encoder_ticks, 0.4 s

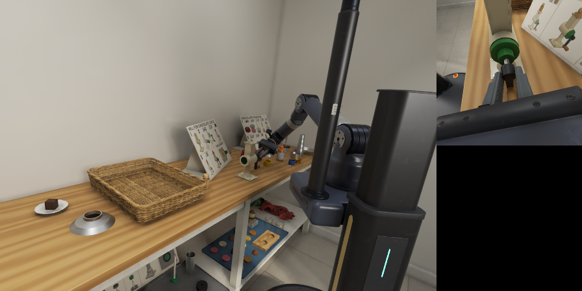R joints -11 79 45 47 98 31, 524 258 886, -62 62 -48, 61 77 20, 23. Torso joints 550. Base. Camera -786 473 1252, 97 2 -24, 4 -100 8
1921,2944,2561,2586,3164,2402,23,550,0,0,2048

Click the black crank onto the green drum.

1906,2925,2605,2593,3138,2391,0,550,0,0,2048
